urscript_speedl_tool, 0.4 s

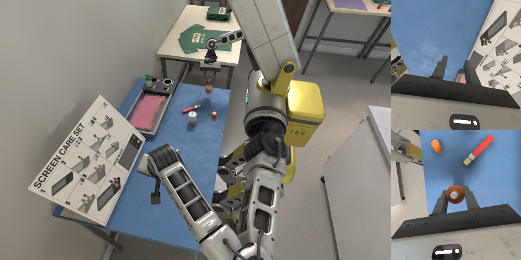R 81 746 948, -4 88 -47, -100 0 8, 37. L -126 630 322, -24 93 26, -93 -30 21, 40. Base. Camera 839, 0 77 64, 100 0 0

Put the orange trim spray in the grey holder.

speedl(in_tool([-0.025, 0.205, -0.059, -0.44, 0.00, 0.83]), a=5) # right
rq_move(193) # right
speedl(in_tool([0.000, 0.000, 0.000, 0.00, 0.00, 0.00]), a=5) # left
rq_move(163) # left
set_base([0.000, 0.000, 0.000])
